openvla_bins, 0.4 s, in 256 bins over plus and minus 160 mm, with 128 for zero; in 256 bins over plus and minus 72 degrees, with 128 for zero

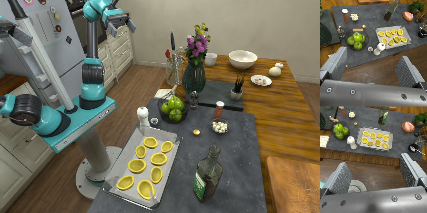R -431 -189 504, 82 54 21, -10 48 -87, 94. L -164 -347 779, 60 79 -13, -70 43 -57, 94. Camera 674, -5 -75 -66

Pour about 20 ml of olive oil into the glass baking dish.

193 131 108 128 145 144 255 128 128 128 128 128 128 255
